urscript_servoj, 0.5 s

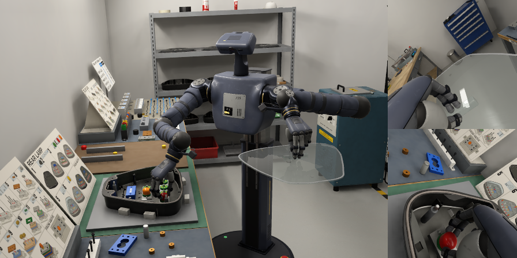R joints 67 4 -71 69 27 -88 75, 657 8 55, 0 0 -100, 95 -31 0, 23, tips 15 28 124, 24 67 125, 6 67 125, -10 40 62, -21 39 56. L joints 62 90 -48 133 52 -98 82, 430 446 233, 13 14 -98, -68 -71 -19, 7, tips 16 -36 124, 24 -58 125, 7 -57 126, -10 -43 56, -22 -42 51. Torso joints 703. Base. Camera 1667 956 734, -76 -59 -29, -60 80 -4
servoj([1.1778, 0.0736, -1.2305, 1.2019, 0.4651, -1.5323, 1.3124]) # right
rq_move(193) # right
set_thumb([0.015, 0.028, 0.124]) # right
set_index([0.024, 0.067, 0.125]) # right
set_middle([0.006, 0.067, 0.125]) # right
set_ring([-0.010, 0.040, 0.062]) # right
set_little([-0.021, 0.039, 0.056]) # right
servoj([1.0876, 1.5652, -0.8328, 2.3261, 0.9019, -1.7033, 1.4356]) # left
rq_move(237) # left
set_thumb([0.016, -0.036, 0.124]) # left
set_index([0.024, -0.058, 0.125]) # left
set_middle([0.007, -0.057, 0.126]) # left
set_ring([-0.010, -0.043, 0.056]) # left
set_little([-0.022, -0.042, 0.051]) # left
set_torso([0.703])
set_base([0.000, 0.000, 0.0000])

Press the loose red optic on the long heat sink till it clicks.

servoj([1.1806, 0.0760, -1.2275, 1.2084, 0.4661, -1.5376, 1.3119]) # right
rq_move(232) # right
set_thumb([0.016, 0.039, 0.121]) # right
set_index([0.023, 0.061, 0.124]) # right
set_middle([0.006, 0.061, 0.123]) # right
set_ring([-0.010, 0.041, 0.057]) # right
set_little([-0.021, 0.041, 0.052]) # right
servoj([1.0902, 1.5652, -0.8299, 2.3290, 0.9035, -1.7075, 1.4356]) # left
rq_move(255) # left
set_thumb([0.018, -0.056, 0.116]) # left
set_index([0.022, -0.048, 0.121]) # left
set_middle([0.006, -0.047, 0.120]) # left
set_ring([-0.010, -0.043, 0.055]) # left
set_little([-0.021, -0.041, 0.052]) # left
set_base([0.000, 0.000, -0.0001])
